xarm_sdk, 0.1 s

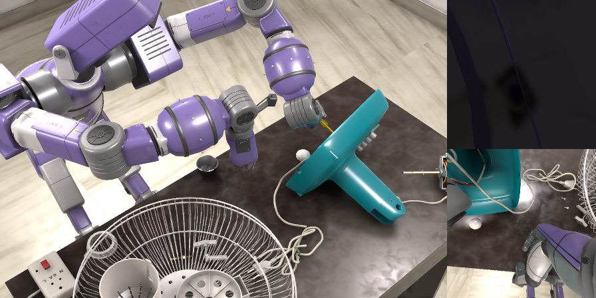R 433 254 92, -65 37 -67, 62 -26 -74, 16, tips 17 25 106, 17 68 107, 6 44 74, -10 40 66. L 442 541 81, -3 98 -18, 47 17 86, 0, tips 54 -100 78, 23 -46 56, 5 -44 52, -13 -42 47. Camera 1203 -369 1143, -55 40 -73, 61 79 -3
right.set_servo_cartesian([432.7, 253.5, 92.1, -132.2, -3.3, 63.3])
right.set_gripper_position(138)
right.move_thumb(16.8, 25.4, 106.3)
right.move_index(17.4, 68.4, 107.4)
right.move_middle(6.3, 43.5, 73.9)
right.move_ring(-9.9, 40.0, 66.1)
left.set_servo_cartesian([441.8, 540.7, 81.0, 101.7, -28.2, 176.5])
left.set_gripper_position(0)
left.move_thumb(54.3, -99.6, 77.9)
left.move_index(22.9, -46.0, 56.1)
left.move_middle(4.9, -43.7, 51.8)
left.move_ring(-12.5, -42.1, 46.9)

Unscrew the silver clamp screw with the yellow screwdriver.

right.set_servo_cartesian([432.6, 253.5, 92.2, -132.2, -3.3, 63.4])
right.set_gripper_position(136)
right.move_thumb(16.9, 25.6, 105.7)
right.move_index(17.6, 68.6, 107.9)
right.move_middle(6.3, 43.5, 74.0)
right.move_ring(-9.9, 40.0, 66.2)
left.set_servo_cartesian([435.7, 538.4, 67.0, 113.5, -25.3, 176.1])
left.move_thumb(54.9, -99.5, 78.0)
left.move_index(23.1, -48.1, 55.1)
left.move_middle(4.9, -47.6, 52.5)
left.move_ring(-13.1, -43.9, 45.8)
